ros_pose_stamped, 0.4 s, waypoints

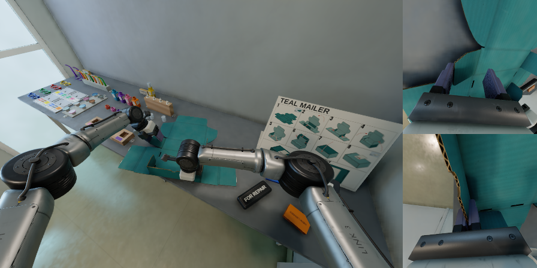R 496 49 810, 1 5 -100, 99 -14 1, 2. L 705 239 816, 3 -38 -93, -13 -92 37, 60. Head 0 47. Camera 240 0 1351, 68 0 -73, 0 -100 0
right_pose: {position: {x: 0.4962, y: 0.0492, z: 0.8103}, orientation: {x: -0.755, y: -0.655, z: -0.022, w: 0.015}}
right_gripper: {position: 0.0022}
left_pose: {position: {x: 0.7053, y: 0.2392, z: 0.8163}, orientation: {x: 0.980, y: -0.059, z: 0.026, w: 0.190}}
left_gripper: {position: 0.0604}
head: {pan: -0.001, tilt: 0.821}

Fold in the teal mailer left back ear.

right_pose: {position: {x: 0.4967, y: 0.0517, z: 0.8070}, orientation: {x: -0.753, y: -0.658, z: -0.013, w: 0.008}}
right_gripper: {position: 0.0003}
left_pose: {position: {x: 0.6996, y: 0.1966, z: 0.8363}, orientation: {x: 0.983, y: -0.061, z: 0.029, w: 0.172}}
left_gripper: {position: 0.0602}
head: {pan: 0.002, tilt: 0.821}
